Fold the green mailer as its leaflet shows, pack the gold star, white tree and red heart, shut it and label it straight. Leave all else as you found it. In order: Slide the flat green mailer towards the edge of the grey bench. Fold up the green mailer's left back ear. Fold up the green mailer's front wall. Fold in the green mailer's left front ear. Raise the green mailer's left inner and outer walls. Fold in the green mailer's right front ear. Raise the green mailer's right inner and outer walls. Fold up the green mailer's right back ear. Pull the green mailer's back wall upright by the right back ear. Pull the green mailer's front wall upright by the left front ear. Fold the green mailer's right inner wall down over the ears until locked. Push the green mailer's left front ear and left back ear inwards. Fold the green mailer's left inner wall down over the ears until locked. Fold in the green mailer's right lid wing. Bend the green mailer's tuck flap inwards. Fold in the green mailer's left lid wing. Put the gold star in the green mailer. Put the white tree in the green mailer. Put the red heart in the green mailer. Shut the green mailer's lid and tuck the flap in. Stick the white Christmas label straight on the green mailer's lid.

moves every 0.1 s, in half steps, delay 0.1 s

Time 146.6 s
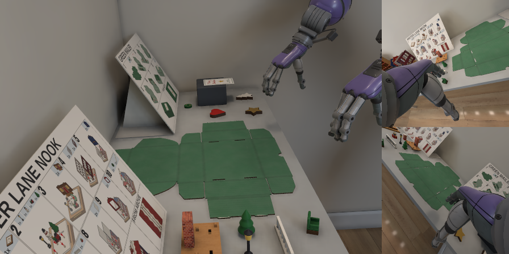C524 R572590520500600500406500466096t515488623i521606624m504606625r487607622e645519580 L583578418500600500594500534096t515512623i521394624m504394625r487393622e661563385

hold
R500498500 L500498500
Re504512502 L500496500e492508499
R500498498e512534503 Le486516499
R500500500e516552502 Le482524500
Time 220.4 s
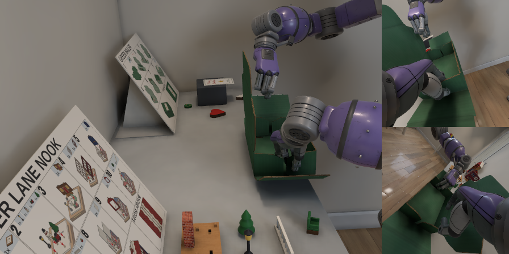C524 R550588497479598495498495400015t518526609i517569612m506543577r490540566e616551567 L558613443513598513520511403000t514460624i524449625m507446626r490457555e618573379

R498502500t500468507i504526505m501559537
Rt498480500i505512500m501545517
Rt498491498i503505499m501527502
Rm500511499
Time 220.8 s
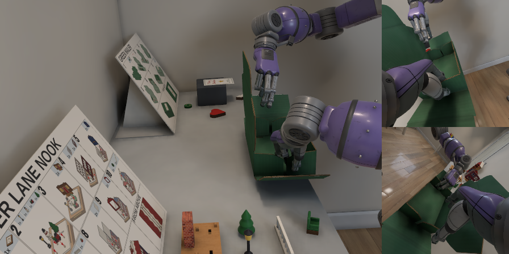C524 R550588497479598495498495400094t517491624i521603625m506596626r490540566e616551567 L558613443513598513520511403000t514460624i524449625m507446626r490457555e618573379

hold
hold
R502502520498502498500t500510501i500495501m500493500
R504502540494504498500t500515501i500489501m500487500
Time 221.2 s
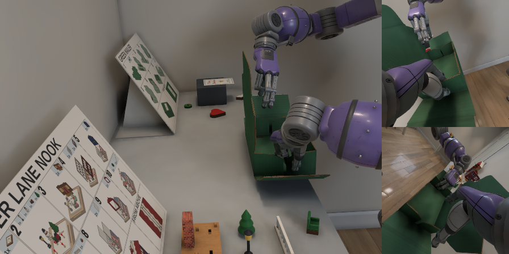C524 R550588497479598495498495400096t515488623i523606624m506606625r490540566e616551567 L558613443513598513520511403000t514460624i524449625m507446626r490457555e618573379

R506504552492506496500t500515501i500488501m500487501
R506504552492506496500t500512500i500489500m500488500
R506504548492506496500t500513500i500489500m500488500
R506504548492506498500t500514500i500490500m500488500
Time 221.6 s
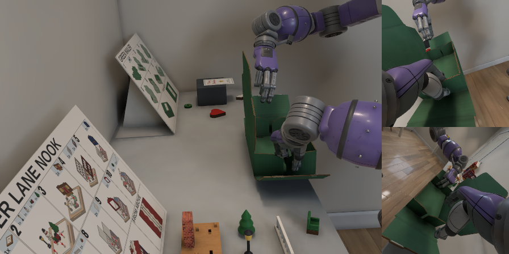C524 R552589507481598491495490401072t515505624i523592626m506592626r490540566e622550572 L558613443513598513520511403000t514460624i524449625m507446626r490457554e618573379

R506506550492508498500t500513500i500489500m501488500
R506506550492508496500t500510500i500489500m501488500
R506506548492506496500t500507500i500489500m500489500
R506506550492506496500t500502500i500494500m500495500
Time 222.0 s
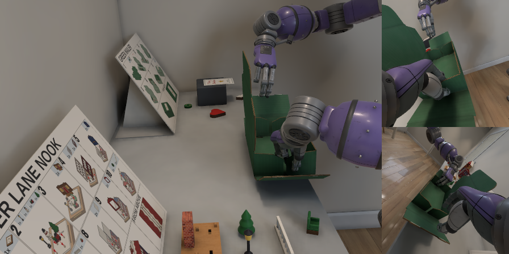C524 R554589517482597486489484402042t515520624i523578626m507576625r490540566e628549577 L558613443513598513520511403000t514460624i524449625m507446626r490457555e618573379

R508508548492506496500t500502500i500494500m500496500
R508506548490508496500t500506499i500495499m500496499r500500499
R508508550490508496500t500501500i500498500m500499500r501500500
R508512548490508496500e522488514
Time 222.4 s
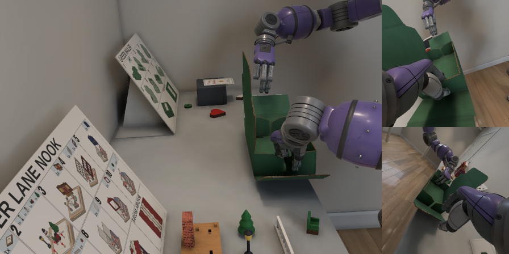C524 R556590527483597481484478404029t515525624i523569626m506569625r490540566e634547580 L558613443513598514520511403000t514460624i524449625m507446626r490457555e618573379

R508518548490510494500t500498500r500500501
R510524544490510494500
R510532532488510494500
R512538522486512494500
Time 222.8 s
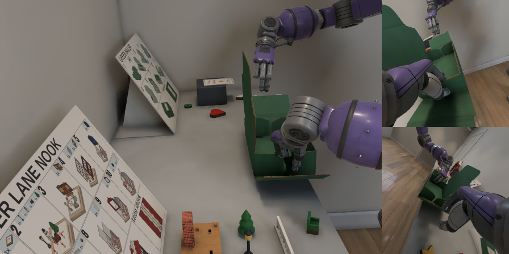C524 R558593536485595474477471407030t515525624i523569626m507569625r490540566e639546582 L558613443513598513520511403000t514460624i524449625m507446626r490457555e618573379

R512540500486512494500
R508536482488510494500
R504526466492506496500
R500512462
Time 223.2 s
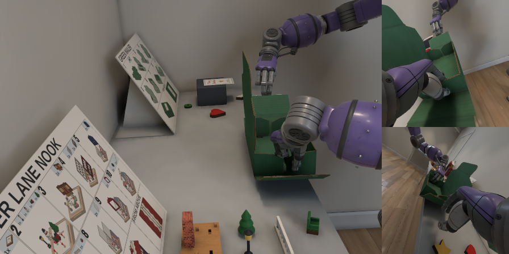C524 R561601537487593466469464412030t515525624i523569626m507569625r490540566e642549582 L558613443513598513520511403000t514460624i524449625m507446626r490457555e618573379

R496496460500496500500
R494482458500492500500
R492472456500488500500
R492468454500486500500
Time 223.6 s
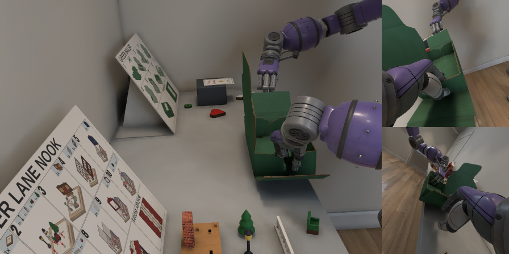C524 R561600529488593465470463412030t515525624i523569626m506569625r490540566e641551581 L558613443513598513520511403000t514460624i524449625m507446626r490457555e618573379

R492472454500486498500e470500490
R492478450500484498500e468502486
R492486448500484500500
R490492446500484500500
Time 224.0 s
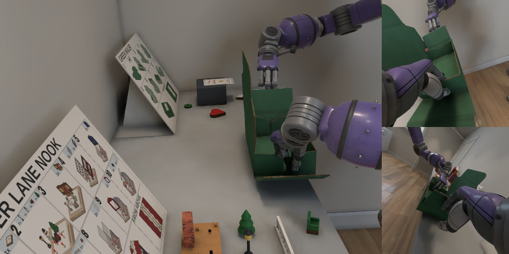C524 R560594519492593464479463410030t515525624i523569626m506569625r490540566e635551579 L558613443513598513520511403000t514460624i524449625m507446626r490457555e618573379

R492500446500484500500
R492504448500484500500
R492514454500486500500
R492518458502488500500
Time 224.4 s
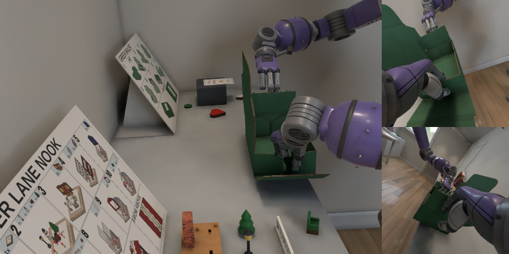C524 R559594508496593463490463408030t515525624i523569626m506569625r490540566e628555573 L558613443513598513520511403000t514460624i524449625m507446626r490457555e618573379

R494524464506492500500
R496528470510496498500
R498532474514498498500
R498534478518500500500i501502500
